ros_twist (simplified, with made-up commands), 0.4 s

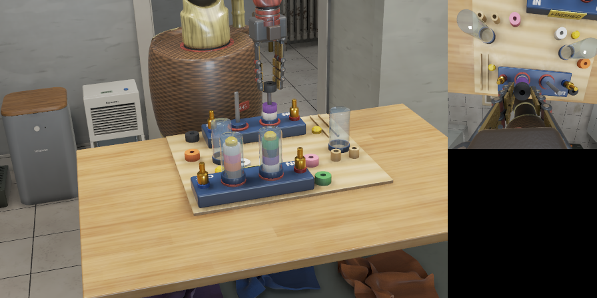R 482 -149 166, 0 -1 -100, -31 -95 1, 38. Base. Camera 1724 -1244 769, -72 54 -44, 62 78 -6

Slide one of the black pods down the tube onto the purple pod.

twist: {linear: {x: 0.000, y: 0.000, z: -0.041}, angular: {x: 0.00, y: 0.00, z: 0.00}}
gripper: {position: 0.035}
cmd_vel: {linear: {x: 0.000, y: 0.000}, angular: {z: 0.000}}
